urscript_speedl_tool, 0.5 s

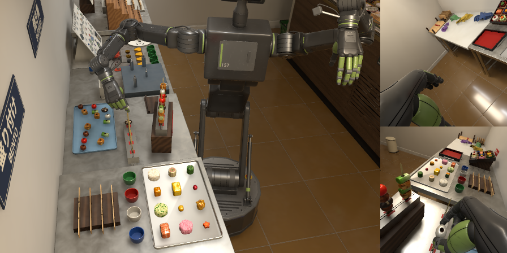R -248 968 1322, 40 91 9, 22 0 -98, 14, tips 15 25 125, 15 64 126, 7 44 68, -10 41 61, -21 40 55. L 503 608 1060, 0 100 0, 5 0 100, 96, tips 15 12 123, 21 -106 124, 4 -106 125, -13 -107 122, -28 -104 102. Base. Camera 1161, 2 63 78, 100 -3 0

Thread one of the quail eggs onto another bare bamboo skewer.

speedl(in_tool([-0.029, 0.000, 0.068, 0.00, 0.00, 0.00]), a=5) # right
rq_move(254) # right
set_thumb([0.000, 0.000, 0.000]) # right
set_index([0.000, 0.000, 0.000]) # right
set_middle([0.000, 0.000, 0.000]) # right
set_ring([0.000, 0.000, 0.000]) # right
set_little([0.000, 0.000, 0.000]) # right
speedl(in_tool([0.000, 0.000, 0.000, 0.00, 0.00, 0.00]), a=5) # left
rq_move(0) # left
set_thumb([0.000, 0.000, 0.000]) # left
set_index([0.000, 0.000, 0.000]) # left
set_middle([0.000, 0.000, 0.000]) # left
set_ring([0.000, 0.000, 0.000]) # left
set_little([0.000, 0.000, 0.000]) # left
set_base([0.000, 0.000, 0.000])
